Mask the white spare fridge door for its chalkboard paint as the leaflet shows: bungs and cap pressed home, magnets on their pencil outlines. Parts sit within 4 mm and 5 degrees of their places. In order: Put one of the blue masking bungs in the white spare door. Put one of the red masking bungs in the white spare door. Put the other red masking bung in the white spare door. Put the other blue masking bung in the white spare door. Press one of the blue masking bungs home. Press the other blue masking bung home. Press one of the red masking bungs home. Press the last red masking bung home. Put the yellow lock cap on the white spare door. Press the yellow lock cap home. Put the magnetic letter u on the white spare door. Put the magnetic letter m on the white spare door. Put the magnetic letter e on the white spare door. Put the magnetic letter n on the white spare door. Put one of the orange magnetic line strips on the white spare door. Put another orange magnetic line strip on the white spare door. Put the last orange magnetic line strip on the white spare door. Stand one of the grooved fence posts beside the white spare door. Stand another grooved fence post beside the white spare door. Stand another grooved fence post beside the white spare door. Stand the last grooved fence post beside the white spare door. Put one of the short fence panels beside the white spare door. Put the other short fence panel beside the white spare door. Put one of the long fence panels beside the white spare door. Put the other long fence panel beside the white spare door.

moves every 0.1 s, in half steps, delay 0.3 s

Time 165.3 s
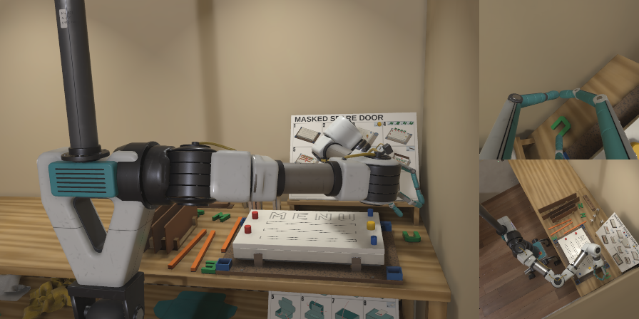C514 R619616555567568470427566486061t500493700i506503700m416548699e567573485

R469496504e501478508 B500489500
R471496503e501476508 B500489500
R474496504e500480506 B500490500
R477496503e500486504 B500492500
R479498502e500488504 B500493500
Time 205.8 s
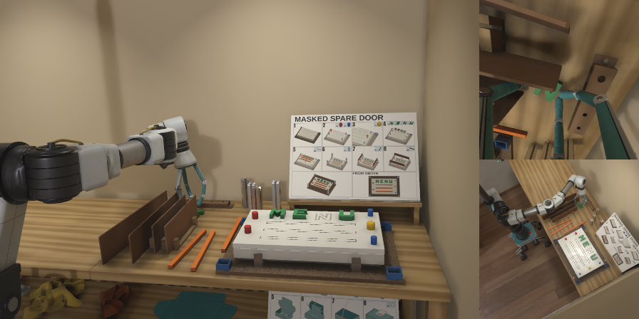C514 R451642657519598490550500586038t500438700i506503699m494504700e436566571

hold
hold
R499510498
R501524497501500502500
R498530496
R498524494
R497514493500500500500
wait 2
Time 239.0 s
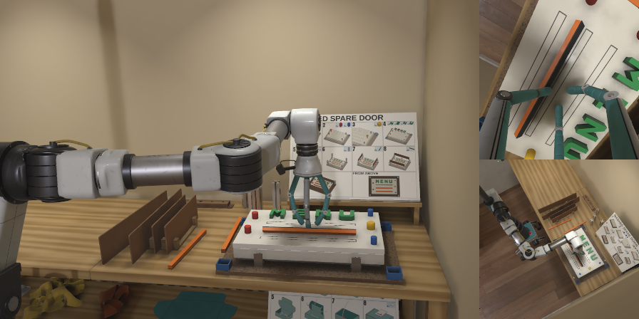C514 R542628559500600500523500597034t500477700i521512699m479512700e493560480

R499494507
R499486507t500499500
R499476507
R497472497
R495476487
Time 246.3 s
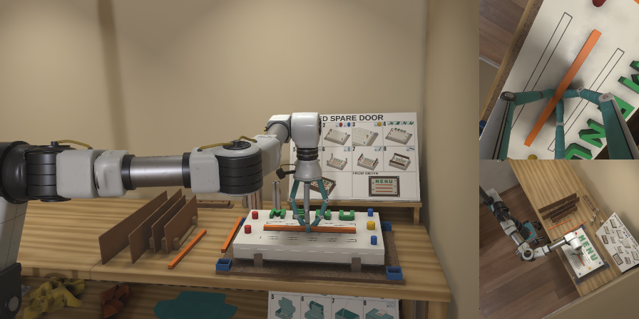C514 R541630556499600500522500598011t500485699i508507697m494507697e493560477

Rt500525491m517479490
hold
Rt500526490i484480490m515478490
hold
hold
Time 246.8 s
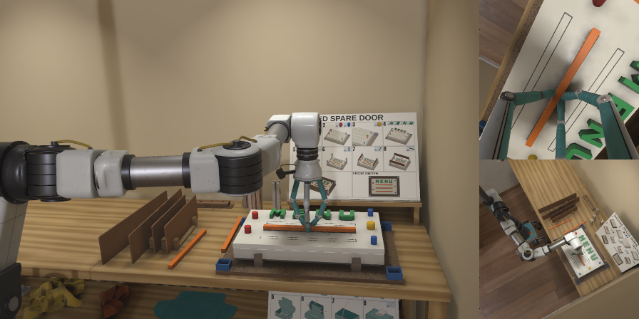C514 R541630556499600500522500598008t500485698i505506696m496507696e493560477

Ri486480491m514478490
hold
Ri487480491m513477490
R497494499
R497488499t500527489i488480491m512477490
R497484499
R496480502i489480491m511477491
R496482502500502500500
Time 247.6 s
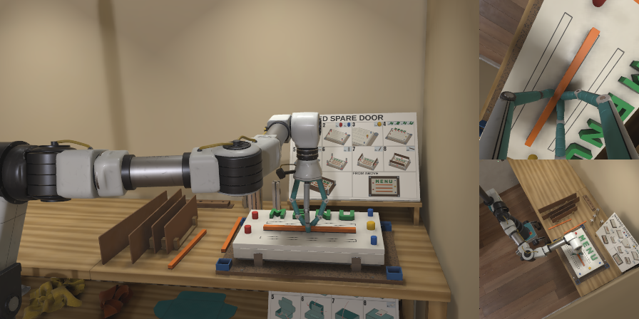C514 R541629556499600500522500598007t500485699i505506696m496506697e493560477

Rt500528489i490480492m509477491
hold
Ri491480493m508476492
hold
Ri492479493m508477492
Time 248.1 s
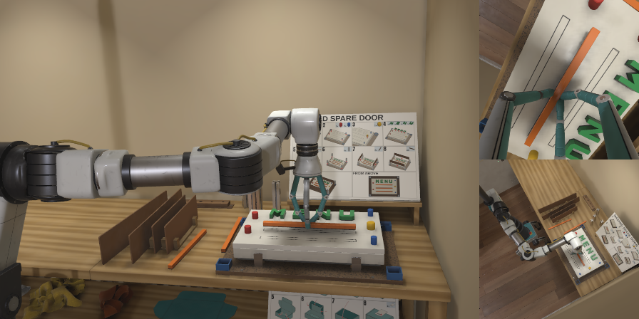C514 R541627557499600500523500597007t500484699i505505696m496505696e493560477

R497502499t500527490i478486488m523485487
R498514501
R498518501
Ri479483487m522482487
hold
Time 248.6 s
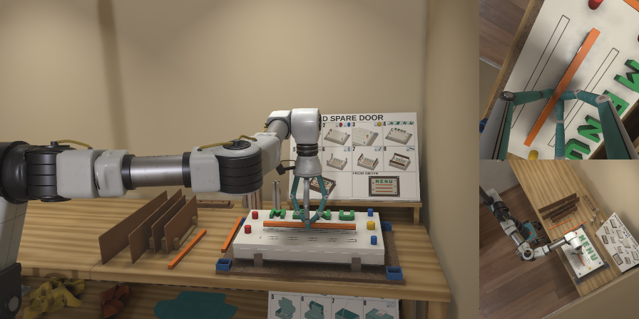C514 R541627557499600500523500597007t500485698i504506697m496506697e493560477

Ri479484488m522483487
hold
hold
R497498499t500513496i489492495m511491495
Rt500499500i500499500m500500501
Ri501500500m499500500
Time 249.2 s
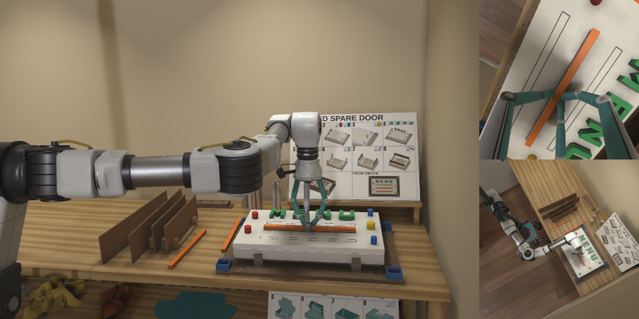C514 R541630557499600500523500597007t500485698i504506696m496506697e493561478

Rt500499500i501501500m499501500
Rt500499499i501501499m498501499
Rt500498500i502501500
Rt500491500i511504501m489504501
Rt500492501i512504502m487504502
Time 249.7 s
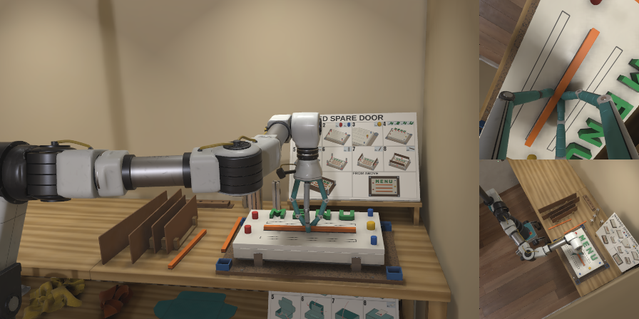C514 R542630557499600500523500597013t500482699i506508697m494508697e493561478

Rt500495501i511503502m489503502
Rt500501500m494501501
Ri503500501
Rt500501500
R495484498m498501501
R493462499500498500500m498501501
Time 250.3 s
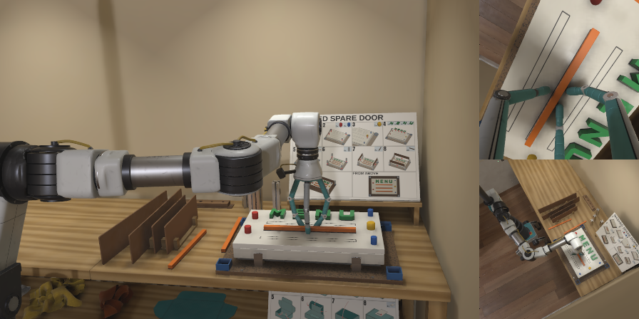C514 R541630557499600500523500597034t500476699i520512699m481512699e493561478

R486444502500494500500
R472438505501488502500
R450448510501478502500
R426466515501466502500
R404482518502454504500
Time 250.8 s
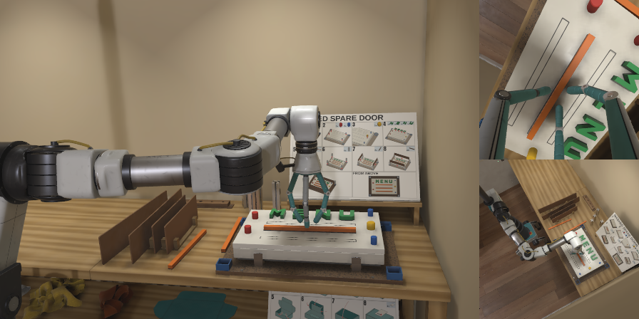C514 R540622557499600500520500598036t500476699i520512699m479513700e493560478

R384494523503446503500
R373500528504442505500
R369502527504440505500
R367504528504438505500
R367504528504438505500
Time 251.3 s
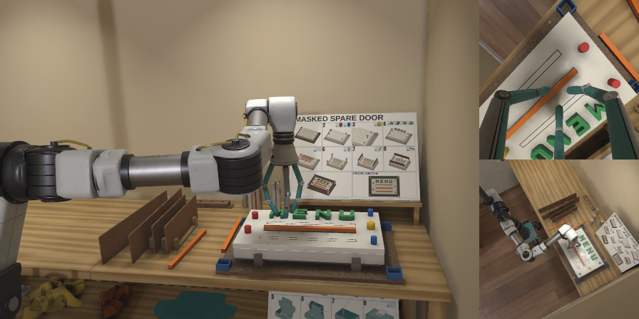C514 R519619562497600501486499599036t500476699i520512699m479513700e493559474

R367504528505438507500
R369504527507438506500e503498518
R369504527507438506500e503498523
R366502526506438504500e504498531
R369506527506440504500e502502538
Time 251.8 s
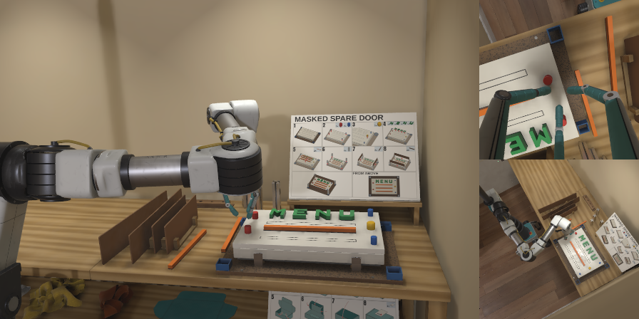C514 R491620569493600502443494582036t500476699i520512699m479513700e493559476

R372512526508442503500
R382524524508446503500
R398540520506454504500
R422560515503464503500
R444578512503474503500
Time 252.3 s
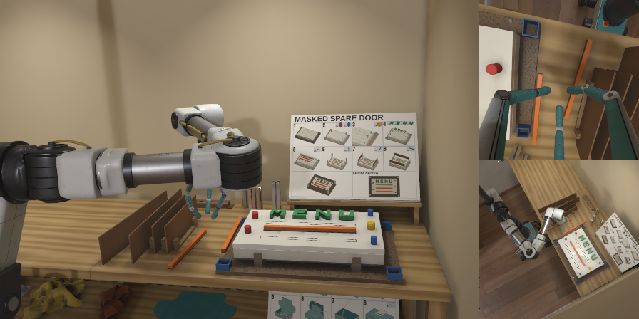C514 R465622575490599503415490552036t500476699i520512699m479513700e493559482

R465582505503484501500
R481572501
R493550499
hold
R497508499
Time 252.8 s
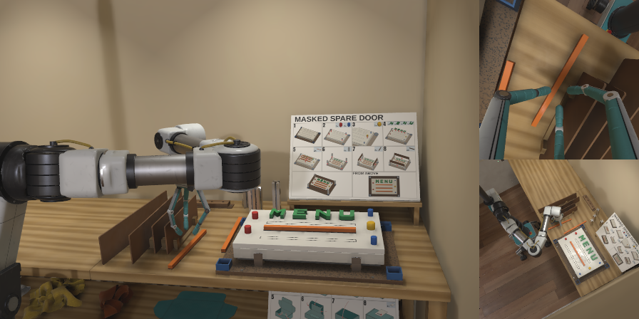C514 R451637578488599503406488531036t500476699i520512699m479513700e493563490

R497500499
hold
hold
Rt500501500i498499500m502499500
Rt500507498i490495497m510494497
Rt500502500i498499500m502498500
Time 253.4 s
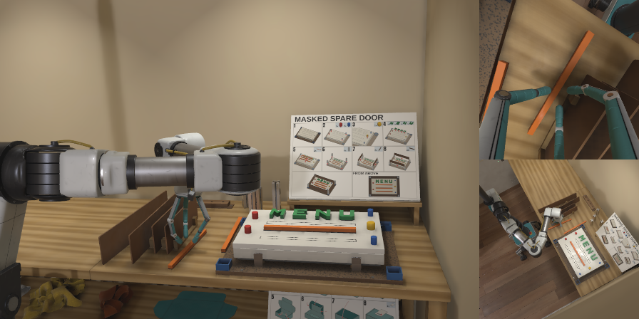C514 R451642578488599503406488531036t500476699i520512699m479513700e493565490

Rt500505499i493496498m507496498
Rt500498501i504502501m496502501
Rt500499501i503502501
hold
Ri502501501
hold
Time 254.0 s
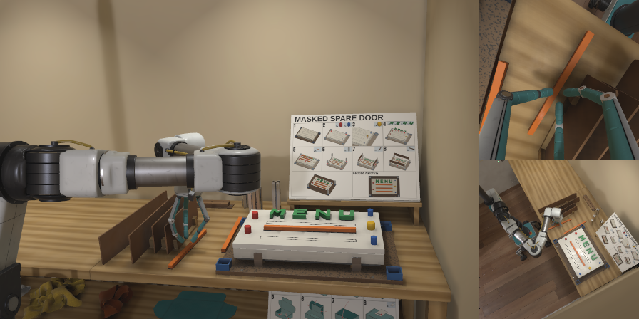C514 R451642578488599503406488531022t500481698i514508698m485508698e493565490

hold
R498510501
R498522501502500499500
R498530501
R497526499
R497516499
hold
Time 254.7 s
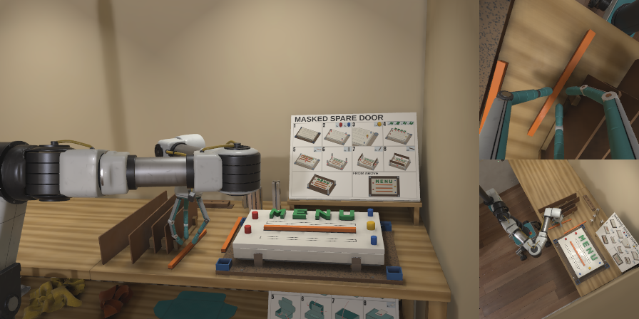C514 R451644578488599504406488531030t500479700i518511700m481511699e493565490

hold
hold
Rt500506500i495497500m504498500
Rt500511500i491494500m509495500
Rt500503499i496497499m504498499
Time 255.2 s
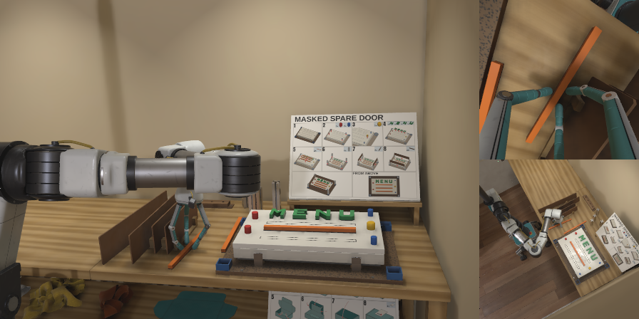C514 R451648578488599504406488531030t500479700i518511700m481511699e493566490

Rt500509496i488493495m512493496
Rt500517492i479487489m520487490
Rt500522491i476485488m524485489
Rt500522491i484485491m516486491
Rt500524491i486484492m515485492
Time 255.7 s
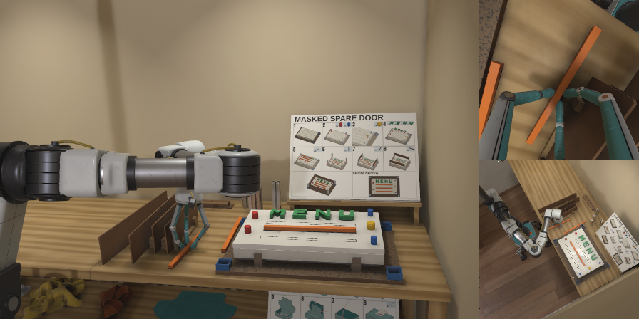C514 R451648578488599504406488531010t500485698i506507697m493507697e493566490

Rt500523492i486483493m514484493
Rt500521492i486482492m514483492
hold
Rt500522492i487481492m513482492
hold
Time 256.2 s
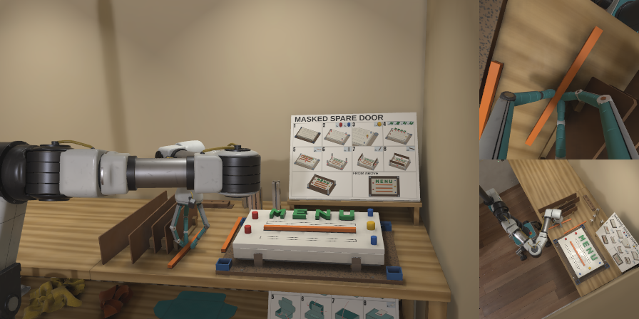C514 R451648578488599504406488531008t500486698i504507696m495507696e493566490

Ri489481492m512482492
R497484499
R499462498
R504430498500502500500t500524491i490481492m511482492
R514404497500506500500
R533392495499516498500i491480493m510482493e502468480
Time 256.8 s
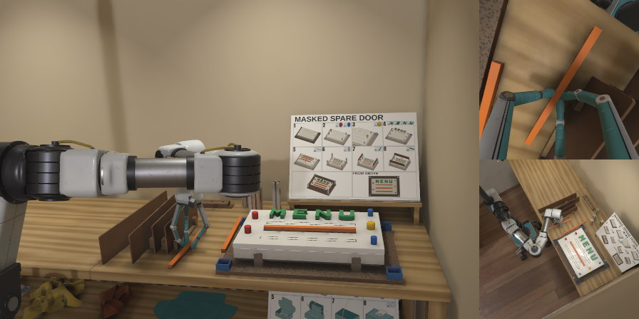C514 R451647578488599504406488531007t500484698i504506697m495505696e493566490

R553398492497524499500
R576416491497536499500
R597438489497546497500i492480493m509482493
R616458487497554497500
R626472486497558497500i493480493m508481493
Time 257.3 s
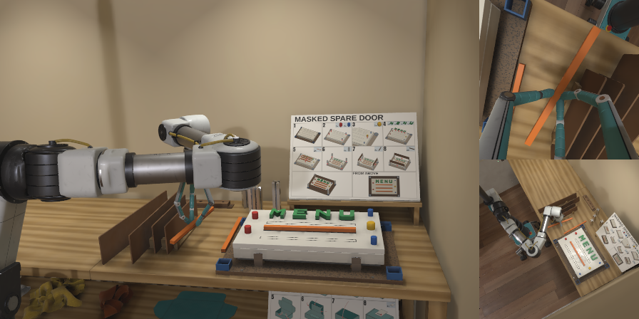C514 R458627577489599505409488540007t500484698i505505697m495505696e493561487

R630482486499560498500
R632488485498562496500i494480493m507481493
R632490485500562496500
R632490485501562497500
R633488487501562497500t500526490i494481494m506481494
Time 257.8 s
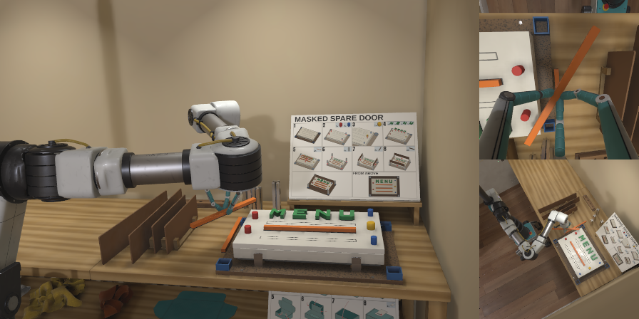C514 R487620575493600507437490577007t500484699i505504697m495505696e493559478

R632488485501562497500
R630488486501560497500
R630488486504560498500
R624490486504558498500t500524491i480487489m519488490
R616494487504554498500
